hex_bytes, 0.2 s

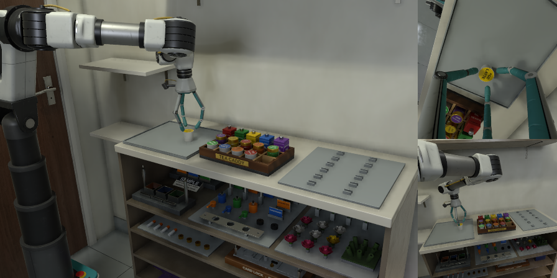R -108 535 1554, 0 100 0, 62 0 79, 52, tips 0 -32 200, 28 16 199, -28 17 200. Base. Camera 604, -2 36 93, 100 4 0

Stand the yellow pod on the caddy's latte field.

7F57F5871800800800B5C8008198007EA7FB7F68157F3800800800800
